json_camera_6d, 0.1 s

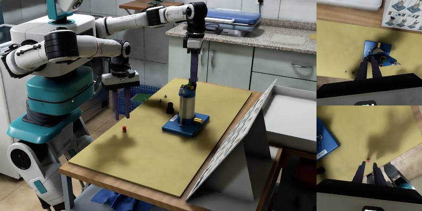R -136 37 1418, -1 91 42, -93 15 -34, 30. L 138 -106 1462, -1 91 42, -18 42 -89, 15. Base. Camera 713, 1 -91 -42
{"right": {"position": [-0.136, 0.037, 1.418], "rotation": [0.375, 0.395, -0.839, -0.927, 0.154, -0.342], "gripper": 0.030}, "left": {"position": [0.138, -0.106, 1.462], "rotation": [0.983, 0.082, -0.163, -0.183, 0.416, -0.891], "gripper": 0.015}, "base": [0.000, 0.000, 0.000]}

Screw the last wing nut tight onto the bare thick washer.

{"right": {"position": [-0.136, 0.037, 1.417], "rotation": [0.375, 0.395, -0.839, -0.927, 0.154, -0.341], "gripper": 0.029}, "left": {"position": [0.137, -0.105, 1.461], "rotation": [0.788, 0.264, -0.557, -0.616, 0.331, -0.715], "gripper": 0.000}, "base": [0.000, 0.000, 0.000]}
